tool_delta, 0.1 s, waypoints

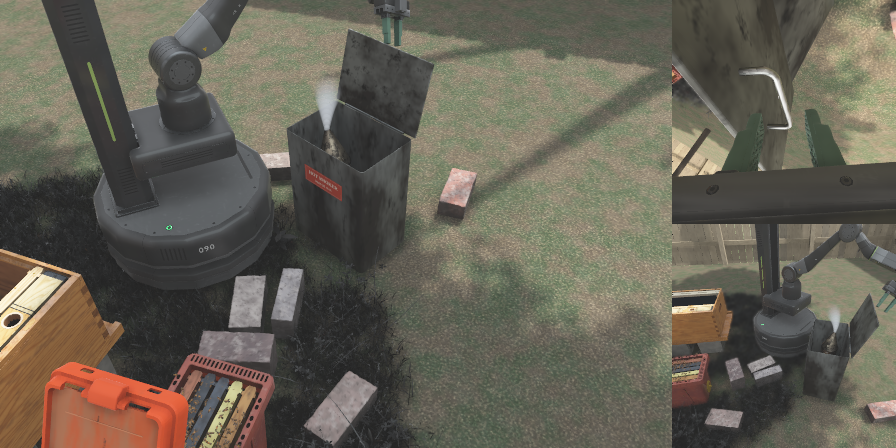R 147 846 1682, 1 78 -63, 72 43 55, 36. Camera 1471, -2 69 73, 100 2 0

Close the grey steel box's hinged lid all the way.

R500507523495494487500
